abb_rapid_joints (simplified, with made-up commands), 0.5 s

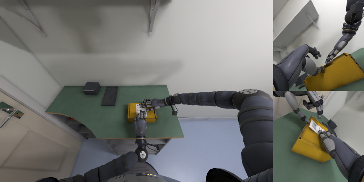R joints 78 43 -123 82 -10 27 72, 511 -146 876, 5 24 -97, 19 95 24, 31, tips 55 104 75, 29 144 95, 6 156 98, -16 146 96, -41 125 83. L joints 3 8 -69 91 81 68 -79, 432 -55 947, 91 -3 -42, -42 1 -91, 35, tips 15 -21 125, 24 -71 126, 6 -71 126, -10 -40 66, -22 -39 59. Torso joints 812. Base. Head -2 47. Camera 129 -4 1523, 68 -3 -73, -4 -100 0
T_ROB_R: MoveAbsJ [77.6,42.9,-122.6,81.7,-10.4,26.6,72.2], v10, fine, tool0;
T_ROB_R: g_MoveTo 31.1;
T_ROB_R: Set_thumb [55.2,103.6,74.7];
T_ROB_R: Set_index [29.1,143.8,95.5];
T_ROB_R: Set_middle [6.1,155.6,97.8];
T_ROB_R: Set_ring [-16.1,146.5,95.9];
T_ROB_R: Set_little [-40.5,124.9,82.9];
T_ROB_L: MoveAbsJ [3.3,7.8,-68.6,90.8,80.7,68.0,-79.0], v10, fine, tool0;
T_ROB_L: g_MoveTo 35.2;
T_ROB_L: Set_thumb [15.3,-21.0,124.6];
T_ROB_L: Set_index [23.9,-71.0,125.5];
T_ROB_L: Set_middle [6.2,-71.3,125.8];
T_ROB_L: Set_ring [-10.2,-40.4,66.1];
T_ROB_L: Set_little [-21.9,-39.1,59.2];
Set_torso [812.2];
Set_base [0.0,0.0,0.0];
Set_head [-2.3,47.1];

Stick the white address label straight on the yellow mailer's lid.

T_ROB_R: MoveAbsJ [83.0,44.2,-127.2,87.2,-11.8,23.4,76.4], v50, fine, tool0;
T_ROB_R: g_MoveTo 25.3;
T_ROB_R: Set_index [25.4,138.7,102.0];
T_ROB_R: Set_middle [2.7,149.2,106.2];
T_ROB_R: Set_ring [-18.3,142.8,99.9];
T_ROB_R: Set_little [-40.6,125.0,82.9];
T_ROB_L: MoveAbsJ [-0.6,25.6,-66.1,108.8,84.4,67.3,-79.3], v300, fine, tool0;
T_ROB_L: g_MoveTo 60.5;
T_ROB_L: Set_thumb [14.8,-8.3,124.3];
T_ROB_L: Set_index [23.9,-84.0,125.4];
T_ROB_L: Set_middle [6.2,-83.8,125.7];
T_ROB_L: Set_ring [-10.3,-40.2,65.6];
T_ROB_L: Set_little [-21.6,-39.0,59.2];
Set_torso [810.9];
